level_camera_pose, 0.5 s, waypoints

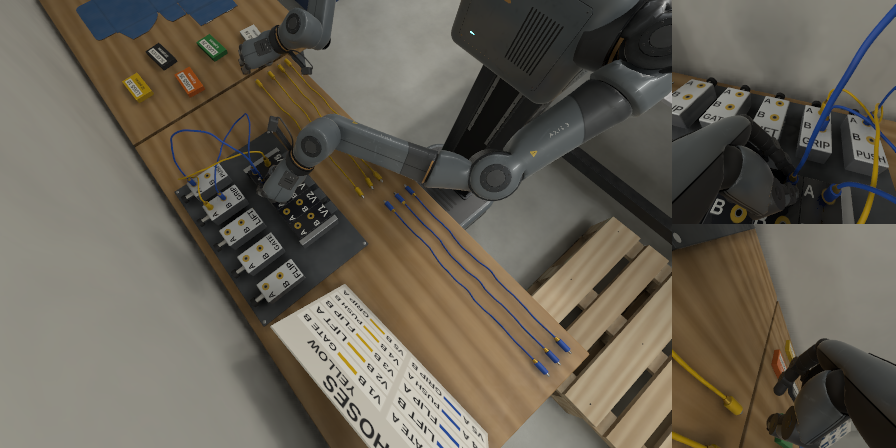R -275 682 742, -42 76 50, -87 -18 -45, 10, tips 17 27 124, 25 65 125, 6 44 74, -13 40 66. L -209 689 359, -50 77 41, 38 -23 90, 0, tips 16 -34 123, 24 -55 124, 6 -45 63, -14 -43 56. Base. Camera 754, -4 94 34, 100 5 0
R431670435458576550413482455010t500500500i500500500m500500500r500500500 L448672340450577541538477590000t500500500i500500500m500500500r500500500 B500500500

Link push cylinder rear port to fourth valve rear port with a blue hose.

R431671435459576550413482455011i500501500 L448671340452577541538476590001t502494498i500505498
